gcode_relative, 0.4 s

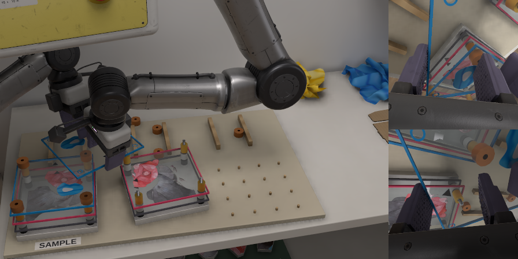R 69 -63 932, 26 9 -96, 91 32 27, 58. L 171 -26 932, -26 -9 -96, -91 -32 27, 57. Base. Camera -801 46 1628, 76 -26 -60, -33 -94 0

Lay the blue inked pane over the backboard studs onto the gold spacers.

T1 G91 G1 X-31.9 Y59.4 Z4.6 A-0.2 B0.1 C-16.4 S56.4
T2 G91 G1 X-26.1 Y31.1 Z4.8 A0.1 B-0.1 C-16.1 S56.0
